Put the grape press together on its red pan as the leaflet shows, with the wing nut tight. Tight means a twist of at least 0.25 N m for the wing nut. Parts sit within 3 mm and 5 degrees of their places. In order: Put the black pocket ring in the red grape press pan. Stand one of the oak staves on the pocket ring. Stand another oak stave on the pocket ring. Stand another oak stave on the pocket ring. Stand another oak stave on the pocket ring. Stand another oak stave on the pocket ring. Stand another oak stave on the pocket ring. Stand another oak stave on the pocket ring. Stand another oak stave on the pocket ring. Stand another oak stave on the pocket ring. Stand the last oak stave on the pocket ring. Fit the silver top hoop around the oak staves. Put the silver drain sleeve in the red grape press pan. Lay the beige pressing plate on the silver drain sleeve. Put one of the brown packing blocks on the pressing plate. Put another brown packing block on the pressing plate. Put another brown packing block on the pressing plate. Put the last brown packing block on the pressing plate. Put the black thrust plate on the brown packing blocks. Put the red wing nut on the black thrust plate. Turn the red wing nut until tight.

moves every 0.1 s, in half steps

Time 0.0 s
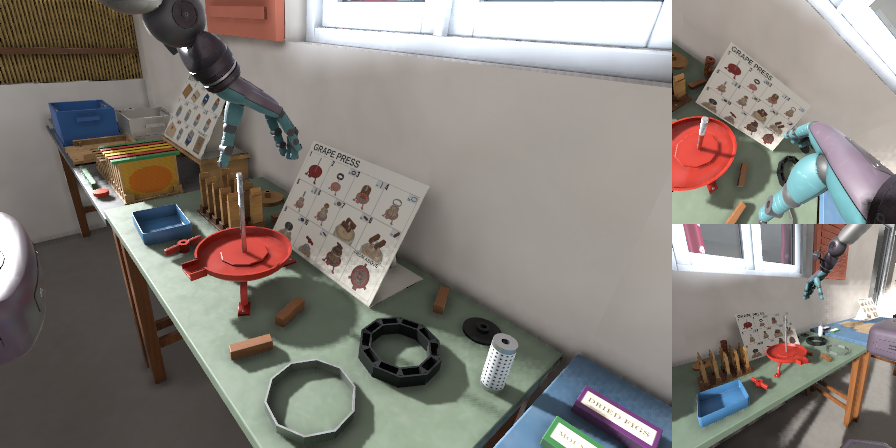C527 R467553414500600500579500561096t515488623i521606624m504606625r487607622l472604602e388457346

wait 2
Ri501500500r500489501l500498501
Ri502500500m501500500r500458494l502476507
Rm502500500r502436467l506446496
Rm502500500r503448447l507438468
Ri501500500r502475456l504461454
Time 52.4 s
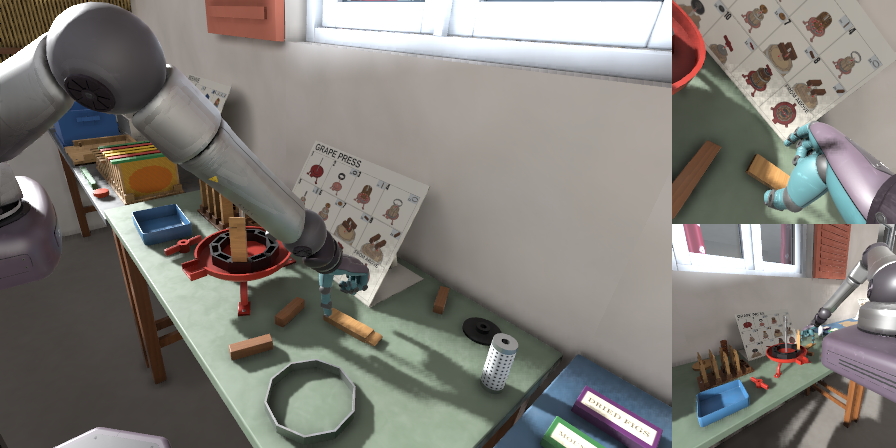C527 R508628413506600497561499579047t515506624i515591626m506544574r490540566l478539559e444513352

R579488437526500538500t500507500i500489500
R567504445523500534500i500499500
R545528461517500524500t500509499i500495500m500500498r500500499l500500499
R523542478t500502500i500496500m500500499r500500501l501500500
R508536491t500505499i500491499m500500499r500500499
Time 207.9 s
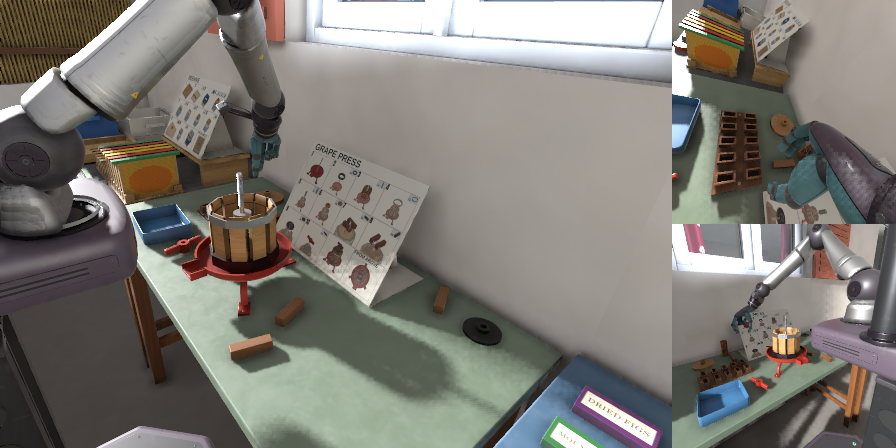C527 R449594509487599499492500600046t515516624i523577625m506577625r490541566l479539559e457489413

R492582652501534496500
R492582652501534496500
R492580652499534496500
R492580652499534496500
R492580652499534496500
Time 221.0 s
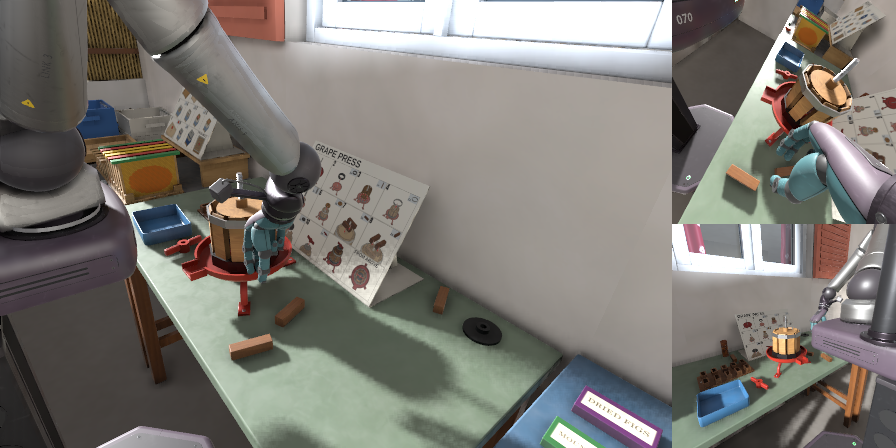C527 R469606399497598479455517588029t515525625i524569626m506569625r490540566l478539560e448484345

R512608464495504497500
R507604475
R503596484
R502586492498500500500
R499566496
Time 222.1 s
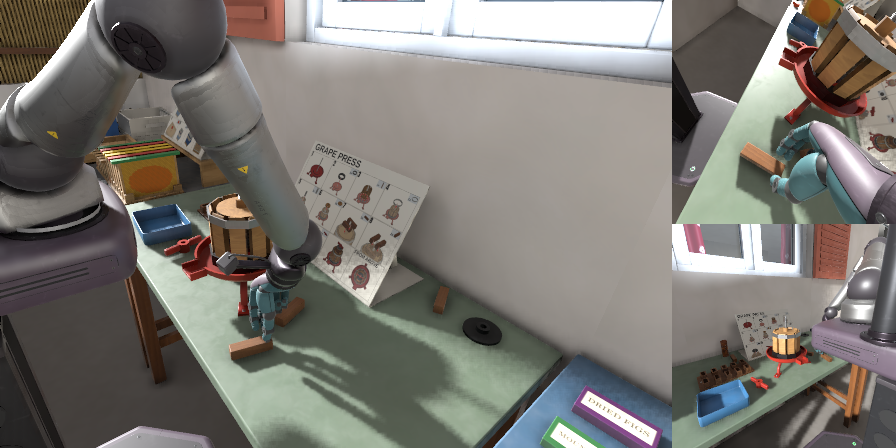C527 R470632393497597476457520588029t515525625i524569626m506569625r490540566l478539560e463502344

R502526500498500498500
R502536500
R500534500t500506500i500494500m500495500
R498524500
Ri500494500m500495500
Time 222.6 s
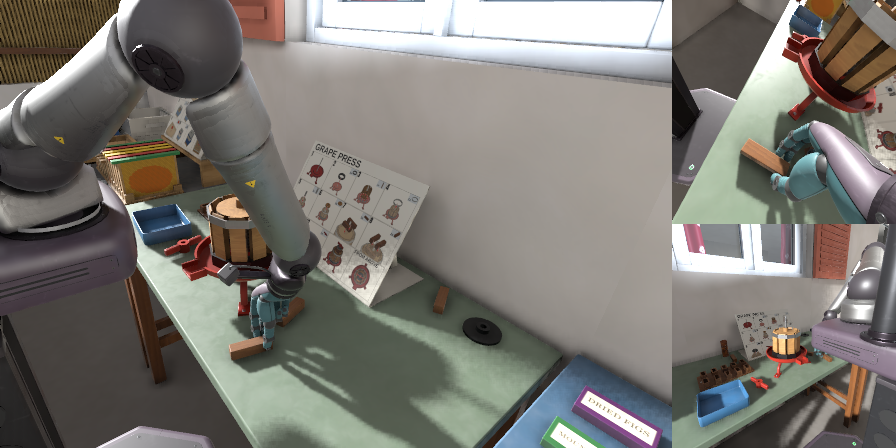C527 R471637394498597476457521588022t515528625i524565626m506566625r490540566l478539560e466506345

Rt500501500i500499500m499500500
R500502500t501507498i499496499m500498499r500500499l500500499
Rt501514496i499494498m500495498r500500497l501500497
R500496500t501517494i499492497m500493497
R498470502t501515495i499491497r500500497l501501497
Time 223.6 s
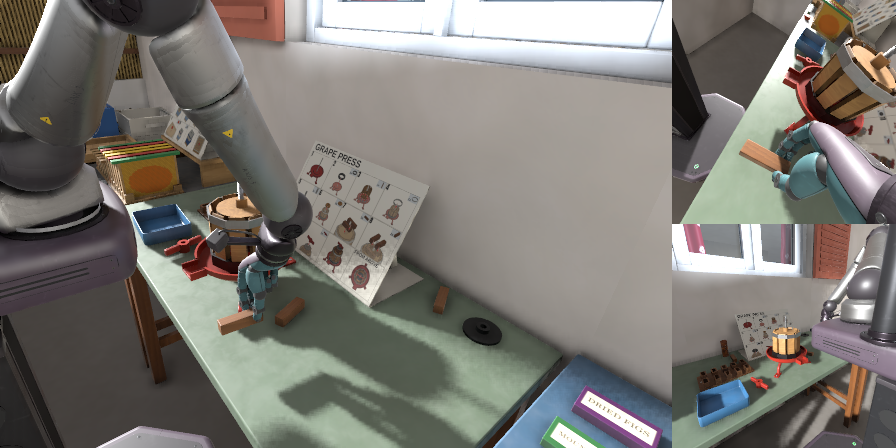C527 R464620396502597476446521581018t515531624i524563625m507564625r490540560l479540554e456491346

R365414536500424502500t502515495r500501497l500501498
R362420542500418502500
R372420550500414502500
R389420560500414502500r500501499l500501499
R413420571500412502500
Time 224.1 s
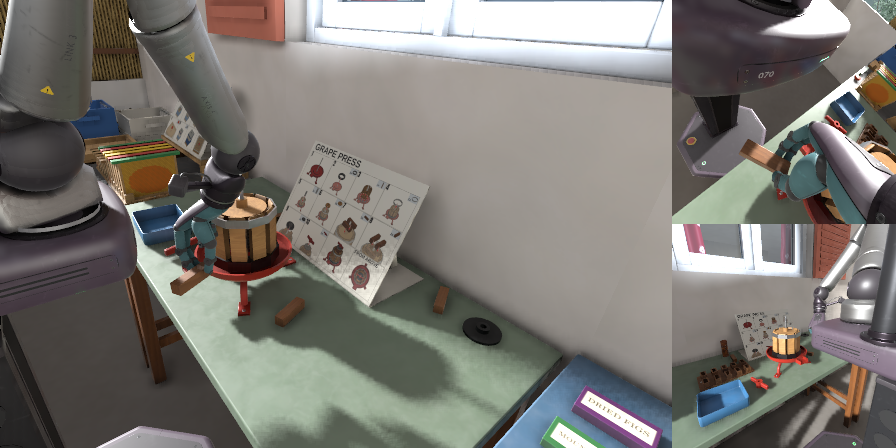C527 R439603405515597481411521539018t515531624i524563625m507564625r490541557l478541552e446476357

R439420585500412502500
R468420601500412502500t503516495m499492497r500501499
R491420617500414502500
R513420628500414500500
R528422633500416500500
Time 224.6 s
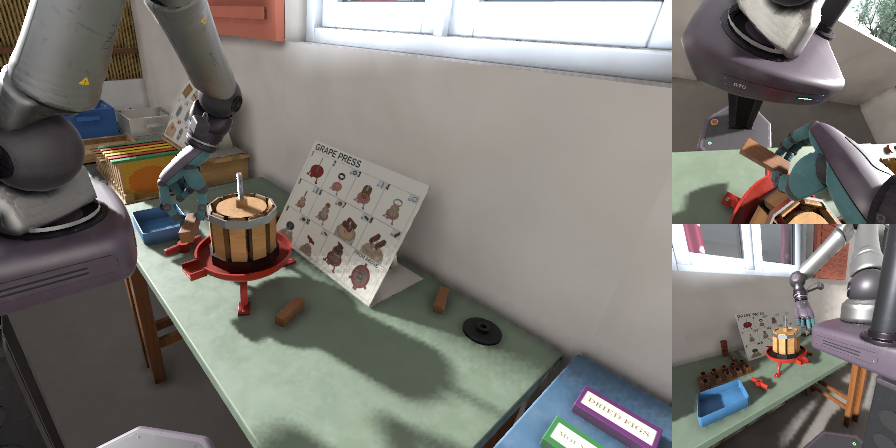C527 R433587425523597492404521480018t516531624i524563625m506564625r490543556l478542551e448474372

R536432628500422500500
R534450616500432500500
R529488592500446500500
R522524566498460500500
R514552540498476500500
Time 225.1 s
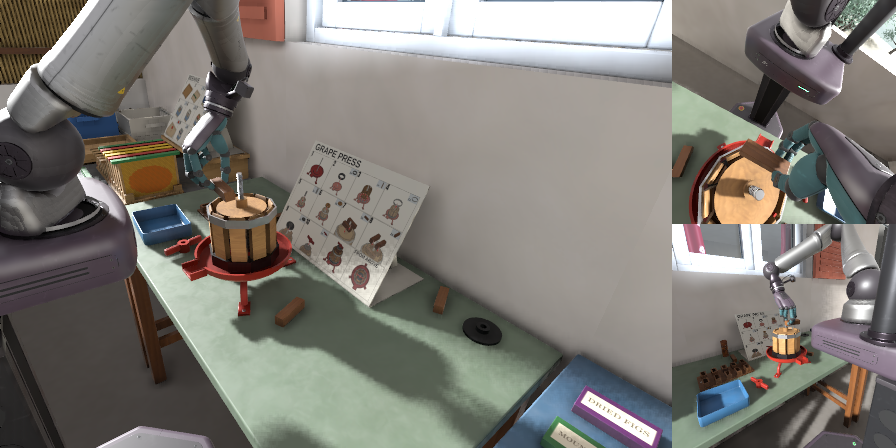C527 R439579448524597503423521440017t516531624i524563625m506563624r490543556l478542551e457482390

R506558520
R501544506
hold
hold
hold
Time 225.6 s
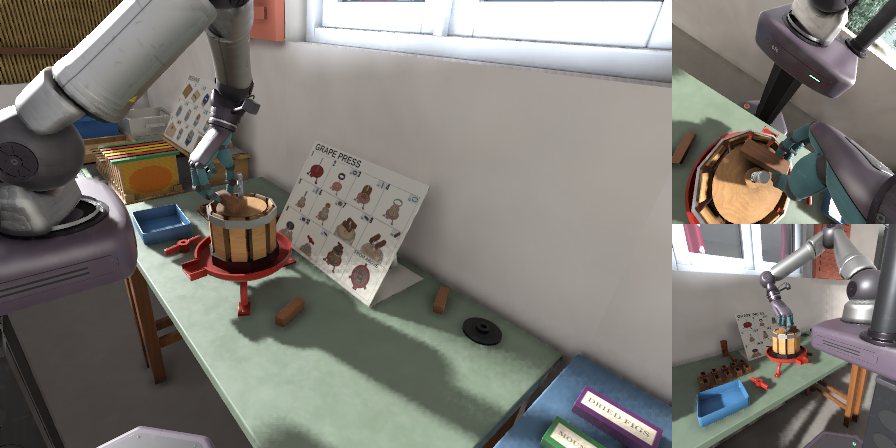C527 R440587450524597503426520436017t516531624i524563625m506563624r490543556l478542551e461486396

hold
R503506503492500507500t501516496m499493498
R507512506485500513500t501512497i499493498m500495498
R509514506485500513500t500504499i500498499m500498499
R506514501t500499500i500501500m500501500
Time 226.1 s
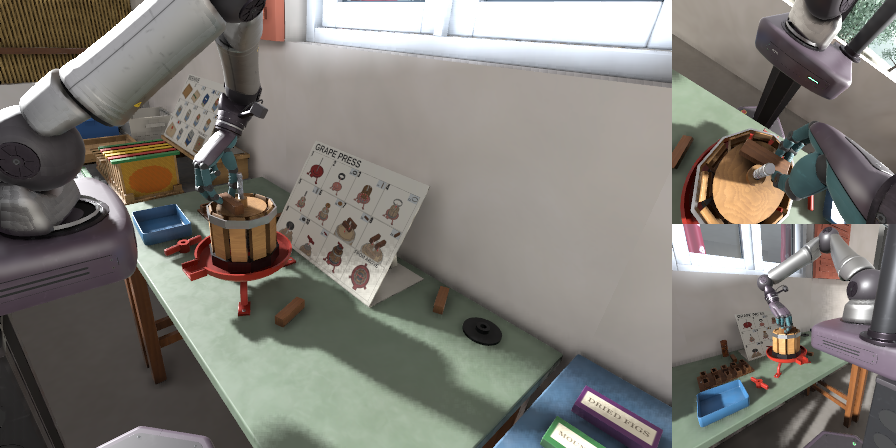C527 R441589451518598497425512435019t516530624i524564625m506564625r490543556l478542551e464490399

R500508500495502503500t500497500i500503500m500503500
Rt500497500i500503500m500503500
hold
R500500498500500500500i500502500r500499502l500499501
Rt500499500m500501500r500499504
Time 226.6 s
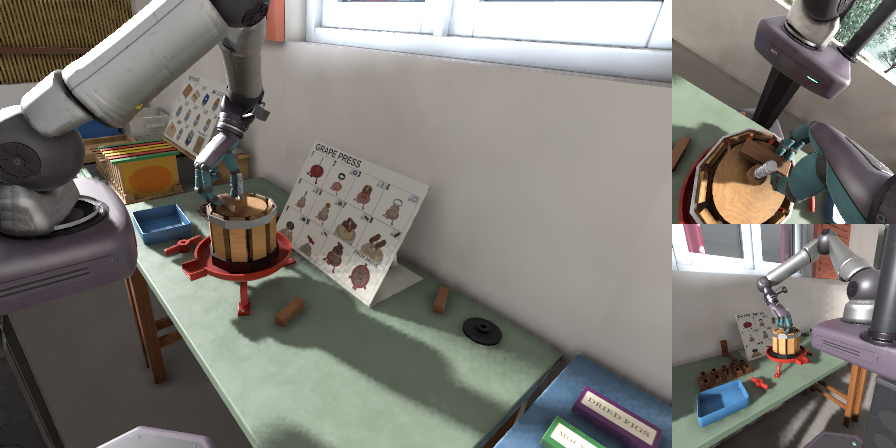C527 R441590451518598495425511435025t516527624i524567625m506567625r490542557l478541552e464492400

Rt500499500l501498505
R498484500t500488500i499511500m500512500r500499506l501499504
R498458502500504500500t500476500i499523500m500522501
R493450515500514502500t500470501i499529501m500530501r500499505l500500502
R485462533502532502500i500521500m500524500r500500502
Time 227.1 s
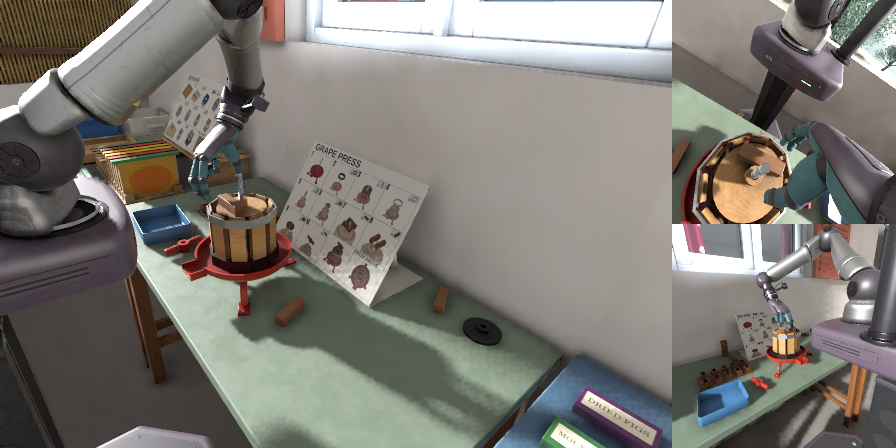C527 R440584452517598495422510438078t515500626i524594627m506593626r490540565l478540557e463489399

R475490558502552502500t500487499i500511499r500500502l500500502
R467512577502572502500i500504499
R462526590503584505500l500500502
R459532595503590505500
R458534599505592505500
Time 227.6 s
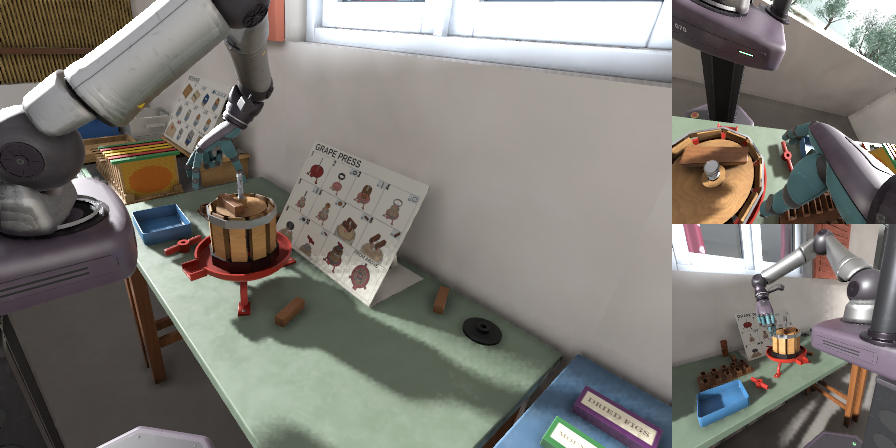C527 R434587468511599489402509485093t515493624i524601625m506602625r490541566l478540559e464492405

R460536598505594503500
R465536597505594503500
R471536594508594502500
R480536592508594502500
R491534588508594500500
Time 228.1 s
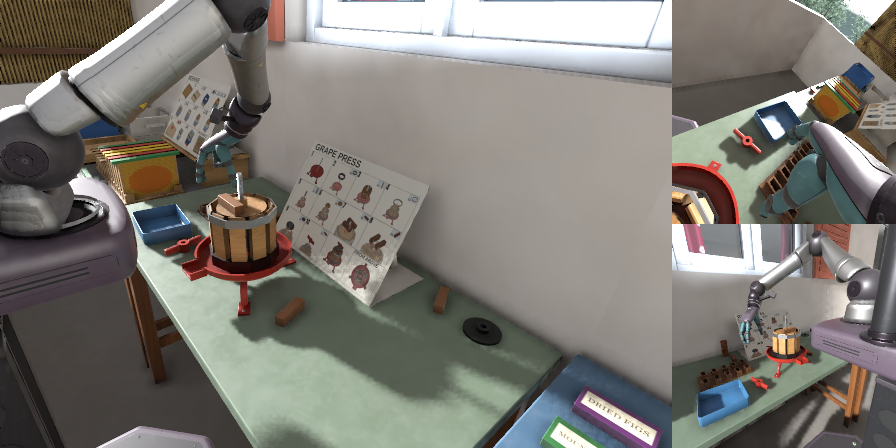C527 R427595488501599488413507548094t515493624i524601625m506602625r490541566l478540559e463494410

R502534586508594500500
R513534583506592499500
R524536579507592497500
R532536577507594497500
R544536573507594495500
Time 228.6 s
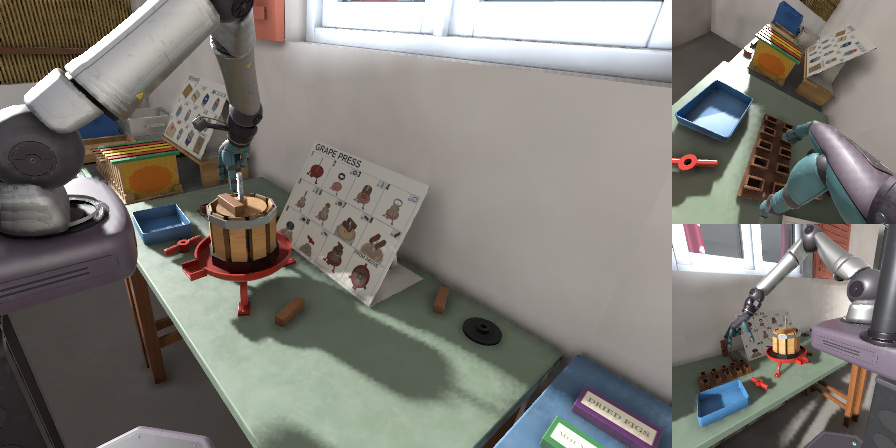C527 R430602505495600492460505591094t515493624i524601625m506602625r490541566l478540559e456491419

R555534569507594495500
R565534567506594493500
R576534566504594493500
R582534565504594493500
R587534562504594491500
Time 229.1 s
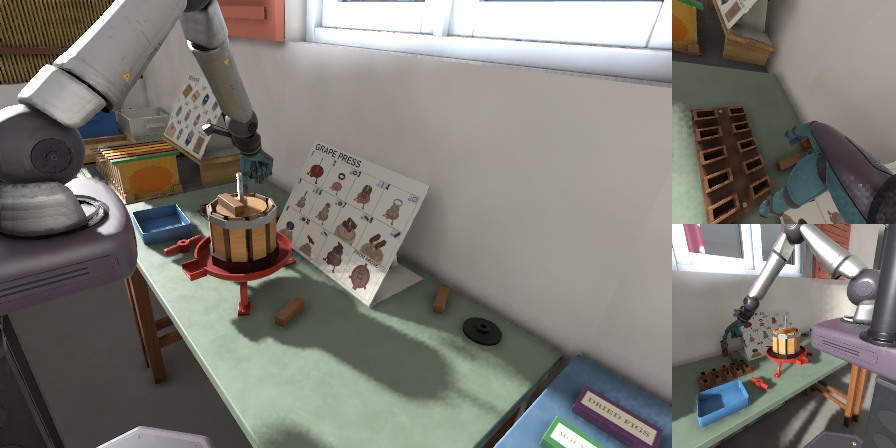C527 R444610518494600497524504597094t515493624i524601625m506602625r490541566l478540559e435488437

R589534562502594490500
R589536562502592490500
R579544562502584490500
R564564555502570490500
R543578540502550492500
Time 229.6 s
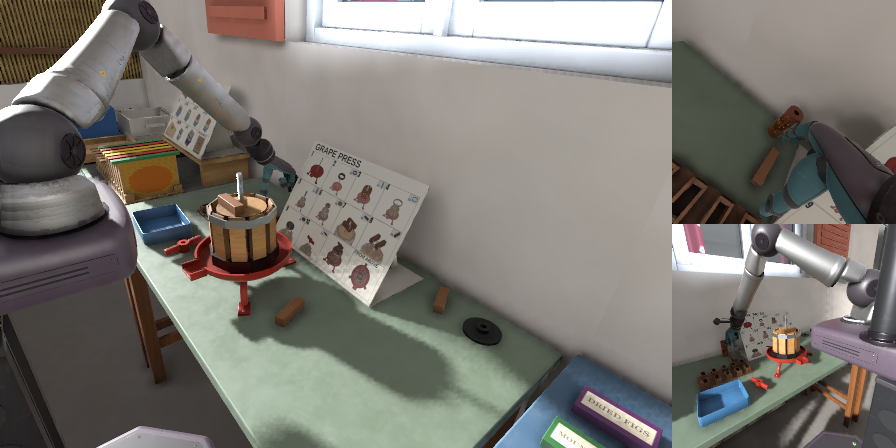C527 R461621530497600500574502567094t515493624i524601625m506602625r490541566l478540559e401506461

R524586524501530494500
R512570509
R504544501
hold
R500506498500500498500
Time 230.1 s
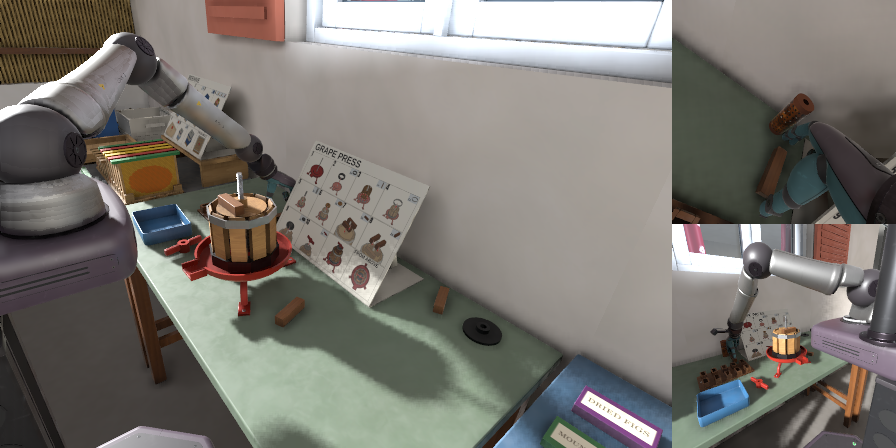C527 R463632532499600500580501560094t515493624i524601625m506602625r490541566l478540559e394522467

R500500498
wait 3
R499498496
hold
R499496496
hold
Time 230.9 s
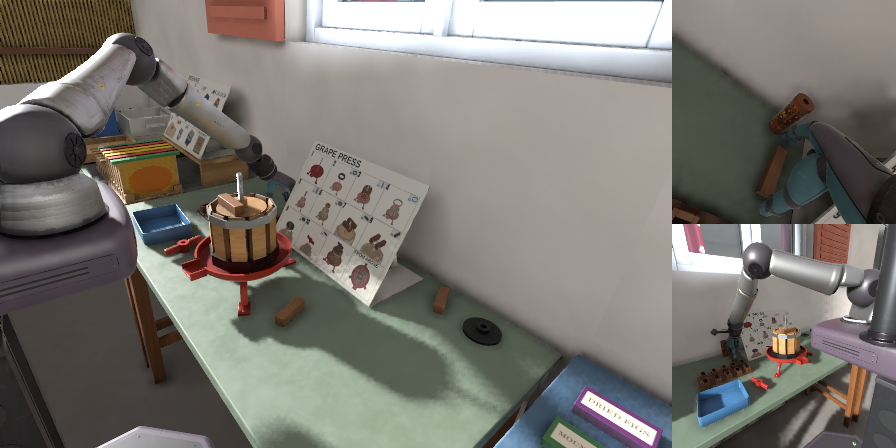C527 R463632532500600500580500560094t515493624i524601625m506602625r490541566l478540559e394523467

hold
hold
R502514498
R504528499500502500500
R504538499
R502536498t500505500i500494500m500494500
